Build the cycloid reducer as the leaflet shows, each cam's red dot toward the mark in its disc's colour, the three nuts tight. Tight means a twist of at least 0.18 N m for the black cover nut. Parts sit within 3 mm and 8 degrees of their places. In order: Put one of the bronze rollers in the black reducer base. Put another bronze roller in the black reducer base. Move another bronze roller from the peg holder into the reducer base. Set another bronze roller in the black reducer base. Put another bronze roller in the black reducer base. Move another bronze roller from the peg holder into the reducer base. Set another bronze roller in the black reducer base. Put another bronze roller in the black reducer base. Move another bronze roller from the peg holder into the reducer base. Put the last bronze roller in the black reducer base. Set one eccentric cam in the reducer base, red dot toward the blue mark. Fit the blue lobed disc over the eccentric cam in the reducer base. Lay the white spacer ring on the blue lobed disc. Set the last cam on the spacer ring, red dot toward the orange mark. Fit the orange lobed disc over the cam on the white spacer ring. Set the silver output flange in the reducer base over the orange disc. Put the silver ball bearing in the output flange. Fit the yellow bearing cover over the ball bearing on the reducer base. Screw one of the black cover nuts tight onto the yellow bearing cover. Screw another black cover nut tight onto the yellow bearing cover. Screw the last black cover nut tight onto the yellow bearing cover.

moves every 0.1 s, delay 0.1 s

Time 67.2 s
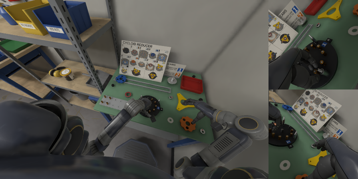C554 R584628302477597511478484596096t515488623i521606624m504606625r487607622l472604602e561631234 L522648316500600500437500422018t515470625i523437625m506436626r490459563l478460556e451631251 E516554

L482483503500499500500r500500502l500500502
L469485506
L458487508500498500500r500500502l500500502
L452490509500498500500l501500501e509498478
L451493510500498500500l501500501e512498483
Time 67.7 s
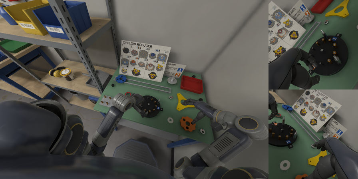C554 R584627302477597511478484596096t515488623i521606624m504606625r487607622l472604602e561631234 L504640320500600500439500421021t515471624i523435626m506436626r490459566l478460559e453631245 E516554

L451495510e511498490
L452497510500498501500e510498496
L451499510
L451500510500498500500
L451501510500498500500
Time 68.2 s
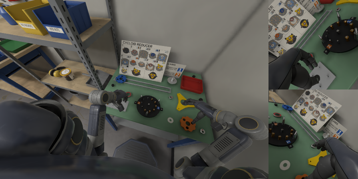C554 R584627302477597511478484596096t515488623i521606624m504606625r487607622l472604602e561631234 L480638325500600500441500419021t515471624i523435626m506436626r490459566l479461559e458630242 E516554

L451503510500498501500
L452506510500498501500
L455509509500498500500
L464512506500498500500
L476513504
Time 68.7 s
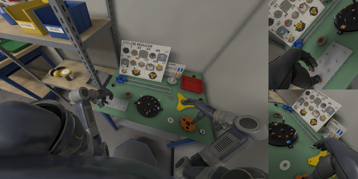C554 R584627302477597510478484596096t515488623i521606624m504606625r487607622l472604602e561631234 L453642331500600500445500417021t515471624i523435626m506436626r490459566l479461559e459631251 E516554

L488509502
hold
hold
hold
hold
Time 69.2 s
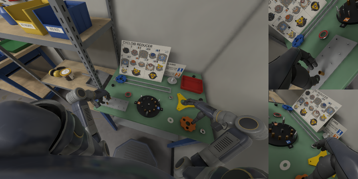C554 R584627302477597510478484596096t515488623i521606624m504606625r487607622l472604602e561631234 L450645331500600500445500416021t515471624i523435626m506436626r490459566l479461559e459631251 E516554

hold
L501499499
hold
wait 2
L500506497
L501511495
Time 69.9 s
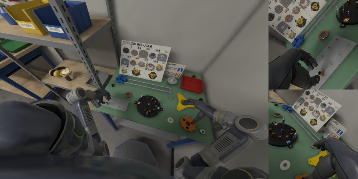C554 R584627302477597510478484596096t515488623i521606624m504606625r487607622l472604602e561631234 L450645331500600500445500416021t515471624i523435626m506436626r490459566l479461559e459631251 E516554

L501511496
L500510498
L500510499
L500508499
L499504500
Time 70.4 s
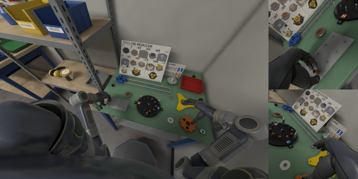C554 R584627302477597510478484596096t515488623i521606624m504606625r487607622l472604602e561631234 L451651330500600500445500416021t515471624i523435626m506436626r490459566l479461559e462631247 E516554

hold
hold
L500500499t500496500i500505500m500505500
Lt500495500m500506500
Lt500495500i500506500m500506500
Lt500495500i500506500m500505500
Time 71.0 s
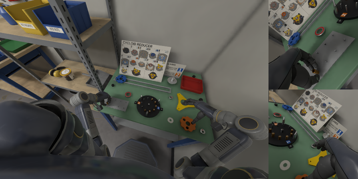C554 R584627302477597511478484596096t515488623i521606624m504606625r487607622l472604602e561631234 L450652330500600500445500416013t515467624i523439626m506440626r490459566l479461559e462631247 E516554

Lt500496500
Lt500497499i500502499m500503499r500500499
Lt501493497i500502498m500504497r500500497l500500498
Lt500496498i500501499m500503498
L500498499t500496499r500500497l500500497
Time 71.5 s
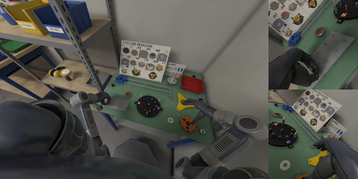C554 R584627302477597510478484596096t515488623i521606624m504606625r487607622l472604602e561631234 L450652330500600500445500416004t515463624i523444625m506444625r490459565l479460558e462631247 E516554

L500491499t500495499i499502500m500504499r500500497
L501484499t500494498i499503499m500504498r500500497l501499498
L508481498500501500500r500500497l501499498
L519481497499502500500t500493498i500503499m499505498r500500497l501499498
L533482495500503500500l500500498
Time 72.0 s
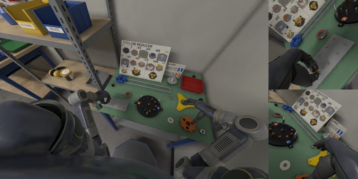C554 R584627302477597510478484596096t515488623i521606624m504606625r487607622l472604602e561631234 L453645330500600500444500417004t515463624i523445625m507444625r490459560l479460554e460631249 E516554

L544484494500504500500r500499497l500500498
L550487492500505500500
L551490492500505500500l500499498
L551493493500505499500r499499499
L551495493500505499500i499503499
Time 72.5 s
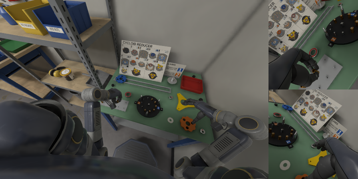C554 R584627302477597511478484596096t515488623i521606624m504606625r487607622l472604602e561631234 L476639327499600499438499421003t516463624i524445625m506444625r490459557l479459552e457631246 E516554

L551498493500504499500t499494498r499499499
L551500493500504499500
L551502492501505500500
L549505493501505500500t500491498i499504499m500506498
L539510494500504499500t500493498i499503499m500505498r500499500
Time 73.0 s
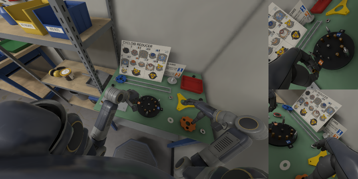C554 R584627302477597511478484596096t515488623i521606624m504606625r487607622l472604602e561631234 L507638323499600500431499428003t515463624i523445625m506444625r489458556l478458551e452632256 E516554

L526513496t500491497
L512509497500501499500i499504498m500506497
Lt500493498i500503499m500505498
L499500499t499494498
hold
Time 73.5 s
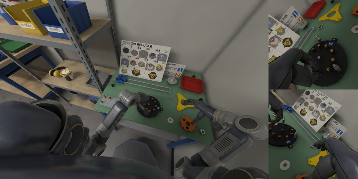C554 R584627302477597511478484596096t515488623i521606624m504606625r487607622l472604602e561631234 L517643322500600499429499430003t515463624i523445625m506444626r490457556l478458551e452632258 E516554

Li499502499
Lt500494498m500504498
hold
hold
hold
L499501500
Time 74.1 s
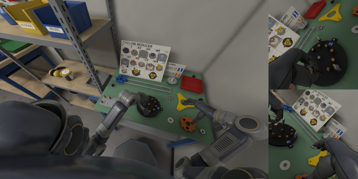C554 R584627302477597511478484596096t515488623i521606624m504606625r487607622l472604602e561631234 L517643322500600499429500430004t515463624i523445625m506444626r490457556l478458551e452632257 E516554

L499503501
L499505500501500500500
L499507499
L499509499
L499511499
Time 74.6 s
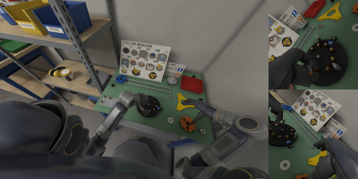C554 R584627302477597511478484596096t515488623i521606624m504606625r487607622l472604602e561631234 L517646322500600500429500430004t515463624i523445625m506444626r490457556l478458551e452632254 E516554

L499511499
L499510499
L499507498
hold
hold
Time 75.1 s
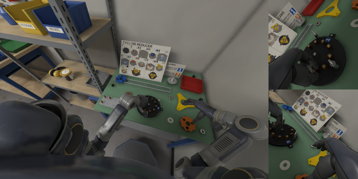C554 R584627302477597511478484596096t515488623i521606624m504606625r487607622l472604602e561631234 L517651322500600500429500430004t515463624i523445625m506444626r490457556l478458551e452631251 E516554

hold
Lt500497499i500501500m500503499
Lt500501500i500501500m500501500
Lt500502500i500499500m500498500
Lt500503500i500497500m500497500
Lt500504500i500496500m500496500
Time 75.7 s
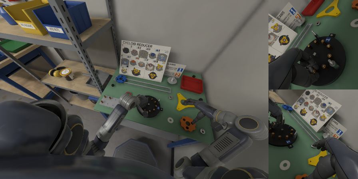C554 R584627302477597511478484596096t515488623i521606624m504606625r487607622l472604602e561631234 L516651322500600500429500430008t515465624i523443625m506442626r490457556l478458551e452631251 E516554

Lt500504500i500494500m500494499r500501502l500501501
Lr500500504l501503503
Lt500502500r500501504l501502505
L500496500m500500501
L499489500m500501500r500503504l500500502
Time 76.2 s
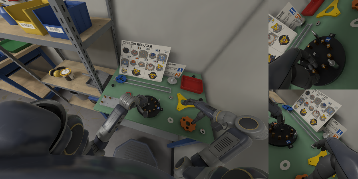C554 R584627302477597511478484596096t515488623i521606624m504606625r487607622l472604602e561631234 L517650322500600500429500430018t515469624i523437625m506436625r490458561l479461555e452631251 E516554

L495484501t500502501i500498501m500499500l500499503
L487482504r500502503
L474482508500498500500i500498500r500500502l500500502
L461485512500497500500l500500501
L453488514499497500500r500499501
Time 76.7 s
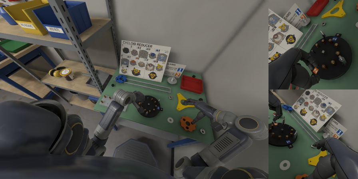C554 R584628302477597511478484596096t515488623i521606624m504606625r487607622l472604602e561631234 L508642325500600500430500429021t515471625i523435625m506435625r490461565l478460558e452632254 E516554

L450491516499496500500r500499501l501500501
L450494516500496501500
L450497516500497501500
L450499516500497500500
L450501516500496500500
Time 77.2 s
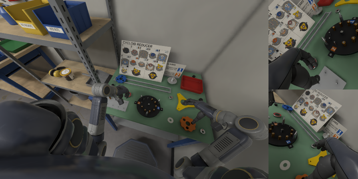C554 R584627302477597511478484596096t515488623i521606624m504606625r487607622l472604602e561631234 L478638335500600500435500424022t515471625i523435625m506435625r490460566l479460559e454632255 E516554

L451503516500496501500
L451506515500496501500
L457510513500497500500
L469514510500498500500
L482513505
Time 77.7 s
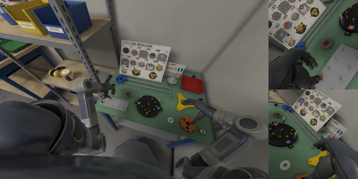C554 R584627302477597511478484596096t515488623i521606624m504606625r487607622l472604602e561631234 L455643343500600500440500420022t515471625i523435625m506435625r490460566l479460559e453632261 E516554

L492506501
hold
hold
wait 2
L501500499
hold
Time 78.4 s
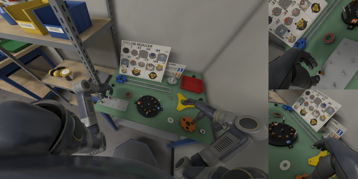C554 R584627302477597510478484596096t515488623i521606624m504606625r487607622l472604602e561631234 L453645343500600500440500420022t515471625i523435625m506435625r490460566l479460559e453632261 E516554

L501499499
hold
hold
hold
L500505498500499500500
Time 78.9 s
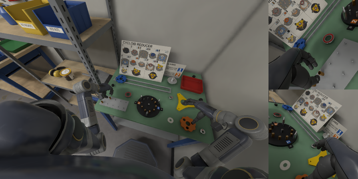C554 R584627302477597510478484596096t515488623i521606624m504606625r487607622l472604602e561631234 L453645343500600500440500420022t515471625i523435625m506435625r490460566l479460559e453632261 E516554

L501511496
L501512496
L500510498
L500509499
L500508499
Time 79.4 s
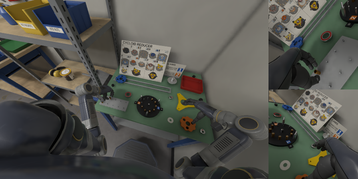C554 R584627302477597511478484596096t515488623i521606624m504606625r487607622l472604602e561631234 L454651342500600500441500419022t515471625i523435625m506435625r490460566l479460559e455632257 E516554

L500505499
hold
hold
Lt500494500i500504500m500504500
Lt500493500m500505500
Lt500493500i500505500m500505500
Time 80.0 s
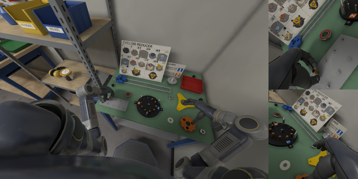C554 R584627302477597511478484596096t515488623i521606624m504606625r487607622l472604602e561631234 L454652342500600500441500419016t515468625i523437625m506437625r490460566l479460559e455632257 E516554

Lt500495499i500505500m500505500
Li500505500m500505500
Lt501496499i500501500m500501499
Lt501492498i500501499m500502498r500500498l500500499
Lm500502498r500500497l500500497
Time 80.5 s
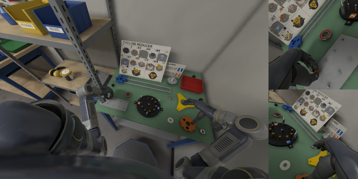C554 R584627302477597511478484596096t515488623i521606624m504606625r487607622l472604602e561631234 L454652342500600500441500419006t515462624i523442625m506442625r490460566l479460559e455632257 E516554

L499498499i500502499m500504499r500500497
L499491500t500493498i499503499r500500497l501500498
L501484500m500504498r500500497l501499498
L508482498500502500500i499504499m500505498l501499498
L517482495500506500500r500500497l500500498
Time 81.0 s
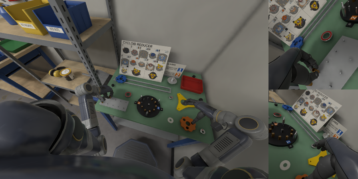C554 R584627302477597510478484596096t515488623i521606624m504606625r487607622l472604602e561631234 L454648342500600500441500420004t516460624i523442625m506442625r490460561l479460555e454632259 E516554

L530482493500510500500t500493497l500500498
L542483491500514500500r500499497l500500498
L548487490500516500500e493500506
L549490490500516499500i500503499l500499498
L548493490500516499500
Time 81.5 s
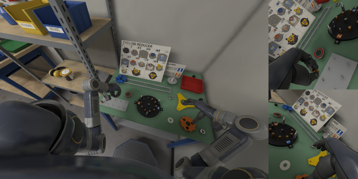C554 R584627302477597510478484596096t515488623i521606624m504606625r487607622l472604602e561631234 L475639339499600500424499436003t515461624i523443625m507442625r490459557l479459552e451632263 E516554

L550495489500517499500t499492498r500499499
L550497490500517500500
L549500490500517500500m499505498r499499499
L549503490500516499500t500492497r499499499
L547506490500515499500t500491497i499503499m500506497
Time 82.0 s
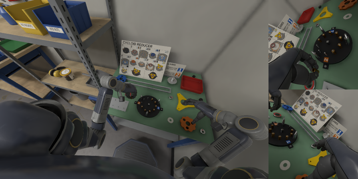C554 R584627302477597511478484596096t515488623i521606624m504606625r487607622l472604602e561631234 L499638334499600500408499460003t515461624i524443625m506442625r490458556l478459551e451631270 E516554

L535510492500512499500t500491497i499504499m500506497
L522513495501508499500t500490497m500507497r500499500
L511509497501504499500t500489496i499504498
Lt500493498i499502499m500505498
Lt500494498m500504498
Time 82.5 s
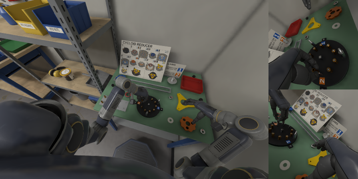C554 R584627302477597511478484596096t515488623i521606624m504606625r487607622l472604602e561631234 L516643330499600500402499479003t515460624i524443625m506442625r490457556l478458551e452630275 E516554

hold
hold
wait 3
L499499500
hold
hold
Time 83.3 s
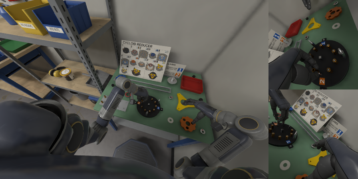C554 R584627302477597511478484596096t515488623i521606624m504606625r487607622l472604602e561631234 L516643331500600500402500479003t515461624i523443625m506442625r490457556l478458551e452630275 E516554

L499500499
L499501498
L498503498499500500500
L498504499
L498505499
L499507499
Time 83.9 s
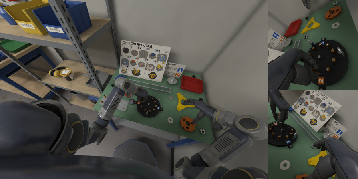C554 R584627302477597511478484596096t515488623i521606624m504606625r487607622l472604602e561631234 L516644330500600499402500479003t515461624i523443625m506442625r490457556l478458551e452630273 E516554

L499510499
L499512499
L498512499
L499509498
L499504498
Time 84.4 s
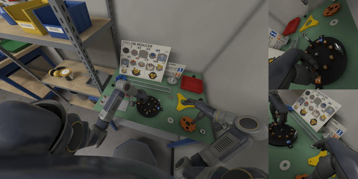C554 R584627302477597510478484596096t515488623i521606624m504606625r487607622l472604602e561631234 L515650330500600499402500479004t515460624i523443625m507441625r490457556l478458551e452631270 E516554

Lt500492497i500503499m499507497
L499500498500501500500t501490497i500504499
Lt501489496
L499500499m500508497
Lt500495498i499502499m500504498
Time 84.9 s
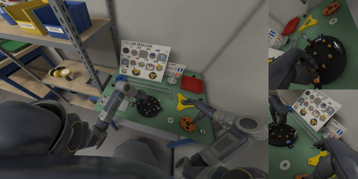C554 R584627302477597510478484596096t515488623i521606624m504606625r487607622l472604602e561631234 L515651330500600500402500480002t515459624i524444625m506442625r490457556l478458551e452631270 E516554

Lt500501500i500499500m500501500
Lt500502500i500498500m500498500
Lt500503500i500497500m500497500
Lt500504500i500496500m500496500
Lt500507500i500495500m500495500r500501502l500501502
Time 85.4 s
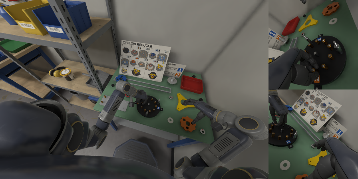C554 R584627302477597511478484596096t515488623i521606624m504606625r487607622l472604602e561631234 L515651330500600500402500480007t515462624i524441625m506439625r490457556l478458551e452631270 E516554

Li500497500m500497500r500500504l500502504
Lm501500500r500501504l500501504
L500498499t500502501l501501508
L500494499r500503504l501501507
L500490500t500501500r500502505l501501506
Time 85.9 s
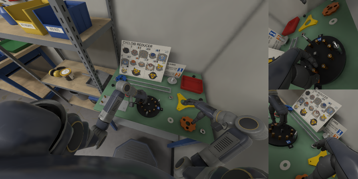C554 R584627302477597511478484596096t515488623i521606624m504606625r487607622l472604602e561631234 L515650330500600500402500479017t515469624i524437625m506436625r490458560l478461556e452631270 E516554

L500489500l501500501
L495488499500499500500t500502500i500498501m500499500l500500499
L486485500500496500500r500500501
L473484501500493500500l500500499
L460486501500491500500
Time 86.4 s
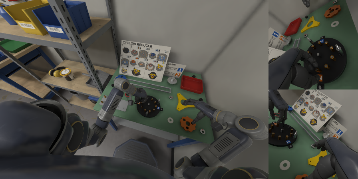C554 R584627302477597511478484596096t515488623i521606624m504606625r487607622l472604602e561631234 L511643331500600500403500476021t515471625i524435626m507436625r490460566l478461560e451631270 E516554

L452489501500489500500
L449492502500488500500
L448494502500487500500
L448496502500487500500
L448498502499488501500
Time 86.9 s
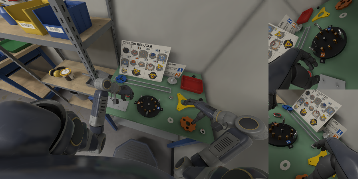C554 R584627302477597511478484596096t515488623i521606624m504606625r487607622l472604602e561631234 L488638332501600500410501457021t515471625i524435626m507435625r490460566l478461560e452632263 E516554

L448500502499488501500
L448501502500488501500
L448502502500487501500
L449505502500487500500
L450508502500488500500
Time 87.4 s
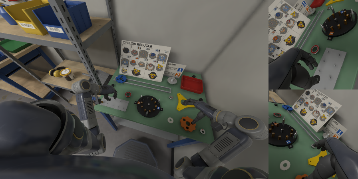C554 R584627302477597511478484596096t515488623i521606624m504606625r487607622l472604602e561631234 L456639333501600500425500434021t515471625i524435626m507435625r490460566l478461560e453632261 E516554

L456511501500490501500
L468514501500492501500
L482512500500495501500
L493505499
hold
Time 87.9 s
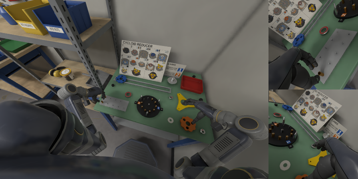C554 R584627302477597510478484596096t515488623i521606624m504606625r487607622l472604602e562631234 L439645334501600500435500424021t515471625i524435626m507435625r490460566l478461560e453632261 E516554

hold
hold
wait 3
L501500499
hold
hold
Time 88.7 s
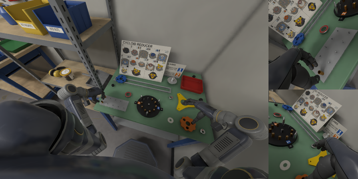C554 R584627302477597510478484596096t515488623i521606624m504606625r487607622l472604602e561631234 L439645334500600500435500424021t515471625i524435626m507435625r490460566l478461560e453632261 E516554

hold
L501504498
L502509497
L502511497
L500510499
L499509499
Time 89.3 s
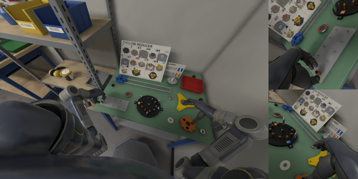C554 R584627302477597510478484596096t515488623i521606624m504606625r487607622l472604602e561631234 L440649334500600500435500424021t515471625i524435626m507435625r490460566l478461560e455632259 E516554

L500508499
L500505499
L500501499
hold
Lt500495500i500506500m500505500
Lt500494500
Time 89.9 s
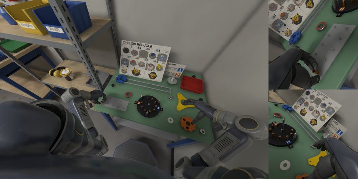C554 R584627302477597510478484596096t515488623i521606624m504606625r487607622l472604602e561631234 L440652334500600500435500424021t515471625i524435626m507435625r490460566l478461560e456632258 E516554

Lt500494500i500507500m500506500
Lt500495500i500505500m500505500
Lt501496499i499504499m500503499l501500499
Lt501491497i499505498m499504498r500499498l501499498
L500498499i499504498r500500497l501500497
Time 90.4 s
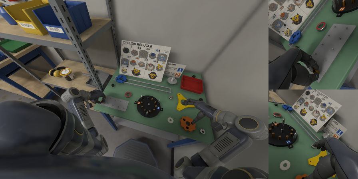C554 R584627302477597510478484596096t515488623i521606624m504606625r487607622l472604602e561631234 L440652334500600500435500424005t515464624i524444626m507443625r490460566l479461560e456632258 E516554

L500492499r500500497l501500497
L501485499i499504499m500504498r500500497
L508480500500501500500t500494498r500500497l501500497
L518477500500503500500r500500497
L531475501500505500500r500500497l500500498
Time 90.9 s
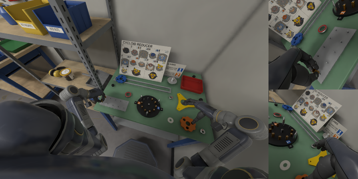C554 R584627302477597510478484596096t515488623i521606624m504606625r487607622l472604602e561631234 L442645334500600500434500425003t515462624i524445625m506443625r490460561l479461555e454632260 E516554

L542476501500507500500r500499497l500500498
L548478501500507499500
L549480501500507499500
L549482502500508500500t500492497i499505498r500499499l500499499e492499513
L550484502500508500500t500491497m500504498e491498516
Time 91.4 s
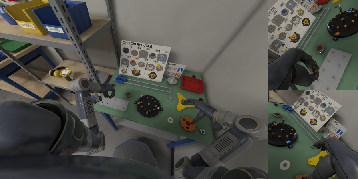C554 R584627302477597510478484596096t515488623i521606624m504606625r487607622l472604602e561631234 L463634335500600500426500433003t515462624i524445625m506443625r490459558l479461553e452632263 E516554

L550487502500508499500m500505498r499499499l500499499e494497519
L551490501500508499500t501490497i499505498r499499499l500499499e497497521
L552493501500508499500l500499499
L552496502501508499500r500498499l500499499
L552501502501508499500
